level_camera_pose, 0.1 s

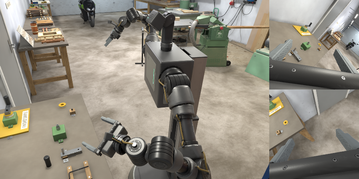R -218 437 1499, -68 73 -5, -4 3 100, 110. L -157 523 584, -80 10 59, 51 -39 76, 110. Base. Camera 807, 0 50 87, 100 0 0
R446609625432573495496503600110 L461631396420510559551461576110 B500500500

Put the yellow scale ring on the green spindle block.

R444610624432573495496503600110 L460631396420510559551461576110 B530501544
